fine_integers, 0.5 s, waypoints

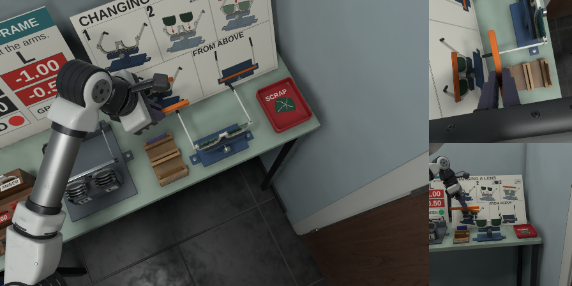R 836 -87 145, 6 -41 -91, -99 -12 -1, 8. Camera 505 -101 880, 30 -10 -95, -31 -95 1
83586,-8688,14538,21195,-18760,4593,794

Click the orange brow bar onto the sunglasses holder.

77514,-19238,14295,21176,-18744,4592,0
